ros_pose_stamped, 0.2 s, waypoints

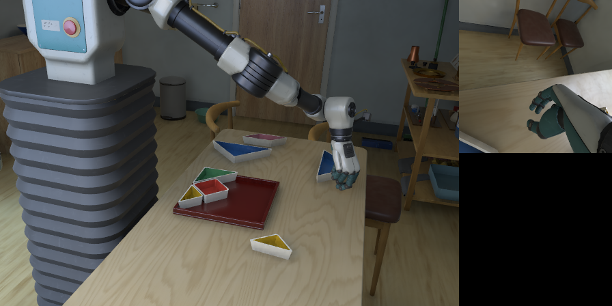R 202 -698 813, 29 28 -92, -65 -64 -40, 18, tips 15 30 125, 24 63 125, 6 63 125, -10 40 66, -22 39 60. Base. Camera -1018 -702 1413, 88 25 -41, 29 -96 3
pose: {position: {x: 0.2023, y: -0.6984, z: 0.8130}, orientation: {x: -0.903, y: 0.376, z: -0.080, w: 0.190}}
gripper: {position: 0.0176}
thumb: {thumb_x: 0.0148, thumb_y: 0.0304, thumb_z: 0.1246}
index: {index_x: 0.0237, index_y: 0.0626, index_z: 0.1249}
middle: {middle_x: 0.0061, middle_y: 0.0633, middle_z: 0.1251}
ring: {ring_x: -0.0102, ring_y: 0.0401, ring_z: 0.0662}
little: {little_x: -0.0218, little_y: 0.0387, little_z: 0.0596}
base: {forward: 0.0000, left: 0.0000, turn_left: 0.000}

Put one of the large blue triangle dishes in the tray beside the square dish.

pose: {position: {x: 0.2037, y: -0.6977, z: 0.8134}, orientation: {x: -0.903, y: 0.376, z: -0.080, w: 0.190}}
thumb: {thumb_x: 0.0148, thumb_y: 0.0305, thumb_z: 0.1246}
index: {index_x: 0.0237, index_y: 0.0625, index_z: 0.1249}
middle: {middle_x: 0.0058, middle_y: 0.0636, middle_z: 0.1251}
ring: {ring_x: -0.0103, ring_y: 0.0401, ring_z: 0.0661}
little: {little_x: -0.0215, little_y: 0.0386, little_z: 0.0597}
base: {forward: 0.0435, left: 0.0006, turn_left: 0.002}
